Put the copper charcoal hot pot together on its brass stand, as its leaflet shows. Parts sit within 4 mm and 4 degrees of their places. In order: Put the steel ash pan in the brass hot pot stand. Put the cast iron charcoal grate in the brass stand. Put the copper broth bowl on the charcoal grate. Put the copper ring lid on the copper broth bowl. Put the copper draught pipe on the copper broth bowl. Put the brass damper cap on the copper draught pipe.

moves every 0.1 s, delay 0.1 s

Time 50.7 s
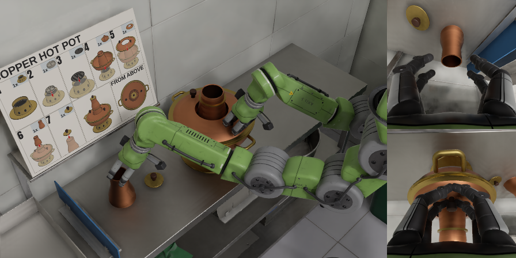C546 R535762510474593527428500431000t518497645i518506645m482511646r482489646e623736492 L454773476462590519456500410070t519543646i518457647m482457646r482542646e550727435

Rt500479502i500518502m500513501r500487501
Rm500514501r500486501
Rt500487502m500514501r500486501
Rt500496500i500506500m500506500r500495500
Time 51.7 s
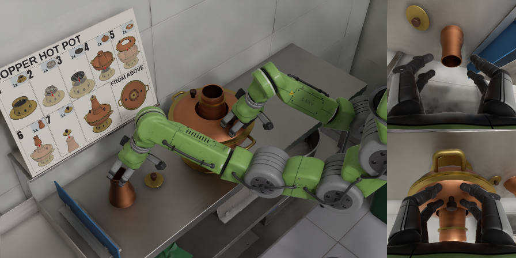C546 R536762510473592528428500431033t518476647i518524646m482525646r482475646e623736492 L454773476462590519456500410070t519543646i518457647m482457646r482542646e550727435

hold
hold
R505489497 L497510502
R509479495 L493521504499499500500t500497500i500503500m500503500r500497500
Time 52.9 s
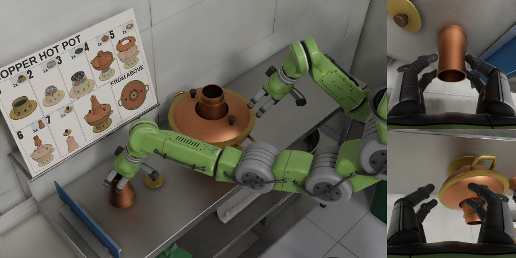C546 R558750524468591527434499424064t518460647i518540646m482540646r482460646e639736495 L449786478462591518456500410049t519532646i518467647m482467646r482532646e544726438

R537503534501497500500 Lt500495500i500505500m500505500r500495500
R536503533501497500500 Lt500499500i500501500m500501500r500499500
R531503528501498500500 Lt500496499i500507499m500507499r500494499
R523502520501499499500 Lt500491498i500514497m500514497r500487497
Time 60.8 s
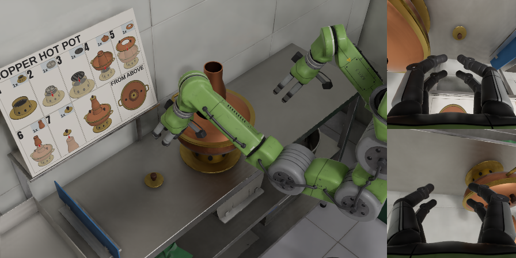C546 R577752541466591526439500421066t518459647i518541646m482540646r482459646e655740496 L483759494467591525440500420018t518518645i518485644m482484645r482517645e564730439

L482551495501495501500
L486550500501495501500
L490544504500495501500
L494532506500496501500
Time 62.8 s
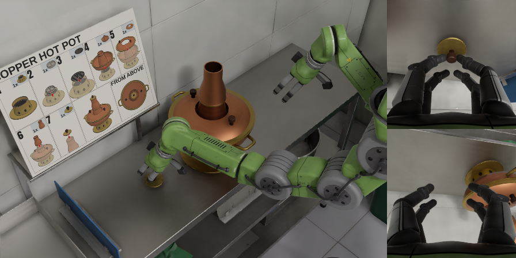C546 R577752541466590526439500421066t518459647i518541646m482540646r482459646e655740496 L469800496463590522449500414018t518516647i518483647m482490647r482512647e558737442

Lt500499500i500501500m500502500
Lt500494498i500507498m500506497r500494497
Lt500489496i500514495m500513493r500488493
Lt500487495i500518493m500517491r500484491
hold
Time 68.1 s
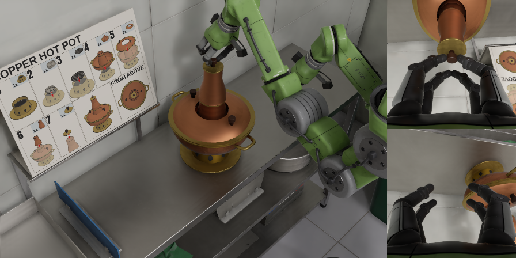C546 R577752541466591526439500421066t518459647i518541646m482540646r482459646e655740496 L516713532472590533422499437018t518517647i518483646m482493646r482508646e569702461

Lt500502500i500498500m500498500r500502500
L501499499t500506500i500494500m500493500r500507500
Li500494500m500487500r500512500
Lt500502500i500497500m500488500
Lt500499500
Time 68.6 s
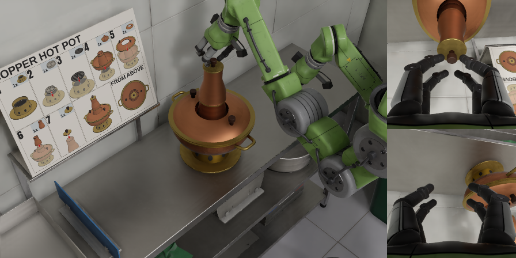C546 R577752541466591526439500421066t518459647i518541646m482540646r482459646e655740496 L516713532472590533422499437029t518523647i518478646m482484646r482516646e569702461

L502498497i500501500r500504500
L508495490
L515493481501500501500t500503500i500498500m500496500r500504500
L521494469502499502500t500509500i500492500m500491500r500509500
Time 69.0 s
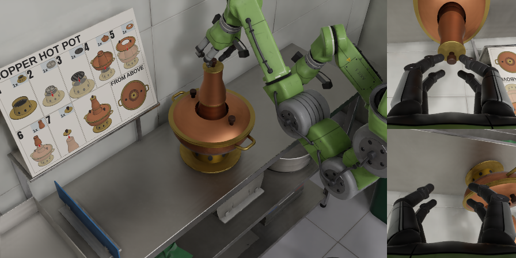C546 R577752542466591526439500421066t518459647i518541646m482540646r482459646e655740496 L518712529472590533422499437028t518521647i518478646m482479646r482521646e570703460

L523498459503498502500t500514500i500487500m500486500r500514500
Re499499501 L519506453504498503500t500516500i500483500m500483500r500517500e517530468
L514514452504498503500
L509520453504497503500
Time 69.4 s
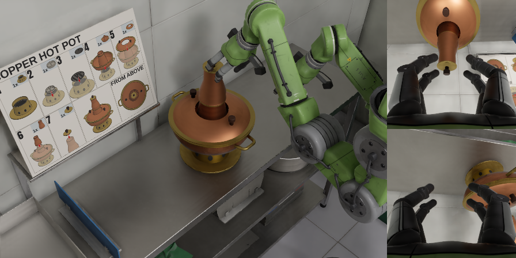C546 R578752541466591526439500421066t518459647i518541646m482540646r482459646e655740496 L526713513467587538423499436058t518538647i518464647m482463647r482537646e578711448

L507522454503497502500
L506524454503497502500i500499500
L507522455503498503500
L506519462502498502500
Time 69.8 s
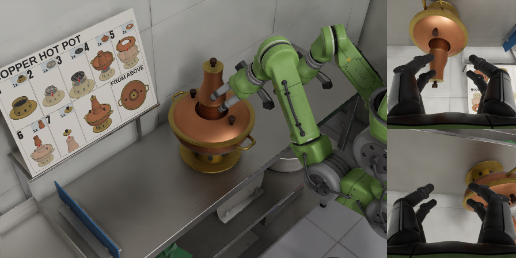C546 R577752541466591526439500421066t518459647i518541646m482540646r482459646e654740496 L528722494462582542426500433066t518541647i518459647m482459646r482541646e586726433

L504515472501498501500
L502508485501499501500
hold
L501500499
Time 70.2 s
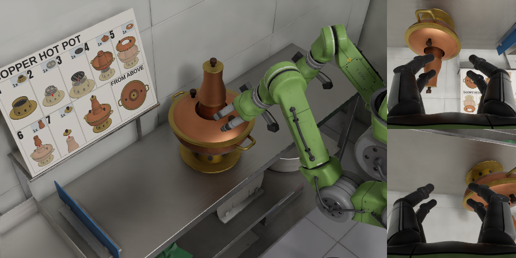C546 R577752541466591526439500421066t518459647i518541646m482540646r482459646e654740496 L530726484459580544427500432066t518541647i518459647m482459646r482541646e592735424

hold
hold
hold
hold
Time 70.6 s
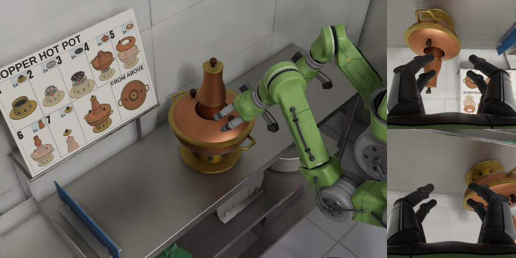C546 R577752541466591526439500421066t518459647i518541646m482540646r482459646e654740496 L530727484459580543427500432066t518541647i518459647m482459646r482541646e592735423

hold
hold
hold
hold
hold
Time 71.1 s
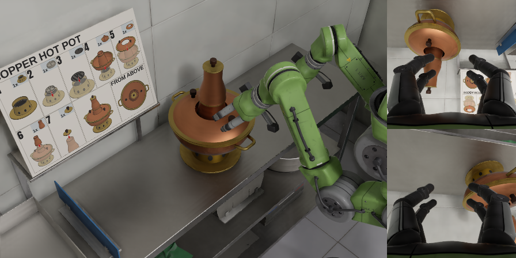C546 R577752541466591526439500421066t518459647i518541646m482540646r482459646e654740496 L530727484460581543427500432066t518541647i518459647m482459646r482541646e592735424

hold
hold
hold
hold
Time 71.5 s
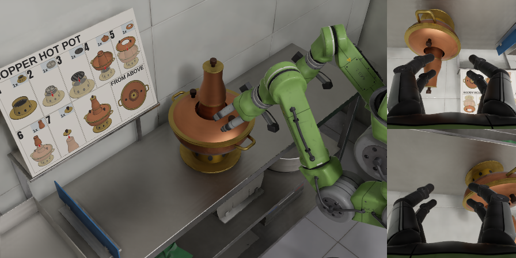C546 R577752541466591526439500421066t518459647i518541646m482540646r482459646e654740496 L530727484460580543427500432066t518541647i518459647m482459646r482541646e592735423

hold
hold
hold
hold
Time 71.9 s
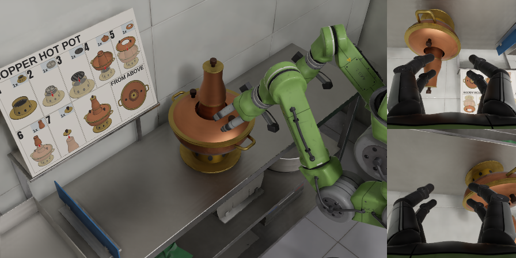C546 R577752541466591526439500421066t518459647i518541646m482540646r482459646e654740496 L530727484460580543427500432066t518541647i518459647m482459646r482541646e592735423

done
